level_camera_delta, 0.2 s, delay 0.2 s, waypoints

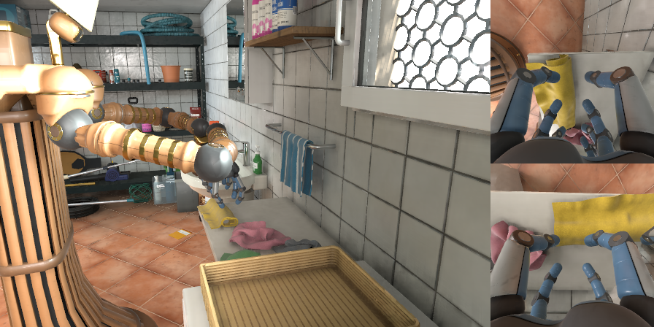R -78 509 1372, 13 99 4, 48 -10 87, 73, tips 0 -46 179, 45 0 179, 0 46 179, -46 0 179. L -130 503 1534, 24 97 7, 47 -18 86, 72, tips 0 46 179, 45 0 179, 0 -46 179, -45 0 179. Base. Camera 611, 0 25 97, 100 1 0

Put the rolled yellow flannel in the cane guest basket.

R500515500501501500537t500481500i519500500m500519500r481500500 L500520500500501500537t500518500i519500500m500481500r481500500
